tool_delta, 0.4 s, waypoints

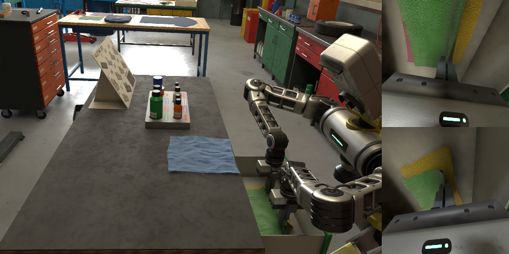R 346 768 990, 0 100 -9, 100 1 7, 2. L 356 770 824, -1 100 0, 100 1 6, 2. Base. Camera 1474, 3 46 89, 100 -6 0

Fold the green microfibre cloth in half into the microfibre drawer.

R500500500500500500558 L500500501500500500558 B500500500
